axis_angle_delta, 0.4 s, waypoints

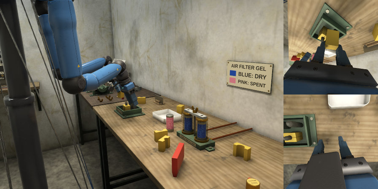R 442 -69 115, 32 -3 -95, 3 -100 4, 45. L 478 168 148, 19 -49 -85, 94 35 1, 34. Base. Camera -126 -1165 451, 48 84 -23, 86 -51 -5

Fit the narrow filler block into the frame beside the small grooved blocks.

right position: -0.9 -10.2 0.1; rotation: -0.16 0.70 0.70 7.5
left position: -0.7 -7.1 1.0; rotation: -0.14 0.01 -0.99 16.7; gripper: 0.0
base: 0.0 0.0 0.0
